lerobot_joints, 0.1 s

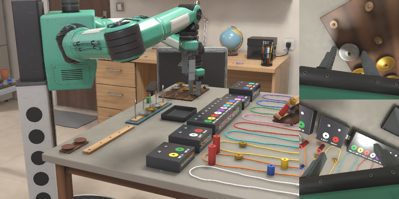R joints 107 68 -94 120 -78 97 -127, 461 -323 245, 0 0 -100, 0 100 0, 110. L joints 88 40 -104 93 87 -75 74, 609 225 27, 0 0 -100, -35 94 0, 56. Torso joints 584. Base. Camera 156 -1776 569, 11 96 -27, 99 -12 -2
{"right_j1.pos": 107.4, "right_j2.pos": 67.9, "right_j3.pos": -94.3, "right_j4.pos": 120.0, "right_j5.pos": -77.7, "right_j6.pos": 96.9, "right_j7.pos": -127.3, "right_grip.pos": 100, "left_j1.pos": 87.8, "left_j2.pos": 39.8, "left_j3.pos": -104.0, "left_j4.pos": 92.9, "left_j5.pos": 87.5, "left_j6.pos": -75.5, "left_j7.pos": 74.0, "left_grip.pos": 51, "t1.pos": 584.1, "forward.pos": 0.0, "left.pos": 0.0, "turn_left.pos": 0.0}

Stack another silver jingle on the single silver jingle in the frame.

{"right_j1.pos": 107.4, "right_j2.pos": 67.9, "right_j3.pos": -94.3, "right_j4.pos": 120.0, "right_j5.pos": -77.7, "right_j6.pos": 96.9, "right_j7.pos": -127.3, "right_grip.pos": 100, "left_j1.pos": 87.8, "left_j2.pos": 39.9, "left_j3.pos": -104.0, "left_j4.pos": 93.1, "left_j5.pos": 87.4, "left_j6.pos": -75.4, "left_j7.pos": 74.0, "left_grip.pos": 32, "t1.pos": 584.1, "forward.pos": 0.1, "left.pos": -0.1, "turn_left.pos": 0.0}
